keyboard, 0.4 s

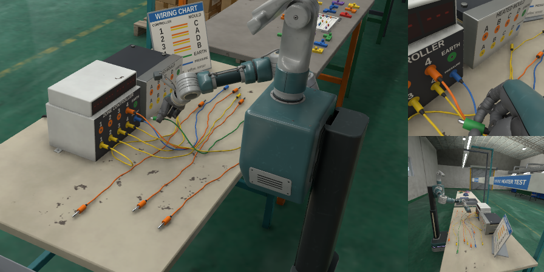R -92 978 1654, -46 88 -13, 3 17 99, 1, tips 18 34 106, 19 57 108, 6 44 63, -10 41 57, -22 41 52. Base. Camera 1948, 4 53 85, 100 -7 0

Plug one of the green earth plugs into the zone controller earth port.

> a28 f3 w82 k2 e19 l2 x1 ring 0 2 -1 little 0 1 -1
